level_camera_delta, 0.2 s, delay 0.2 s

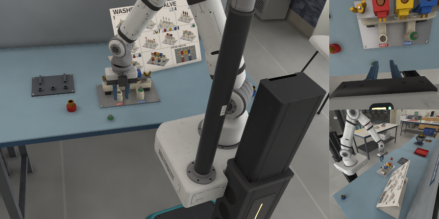R -96 810 1007, 0 100 1, 96 0 26, 32. Base. Camera 893, 6 65 76, 100 -9 0

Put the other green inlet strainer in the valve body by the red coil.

R467530456499500501500 B500500500
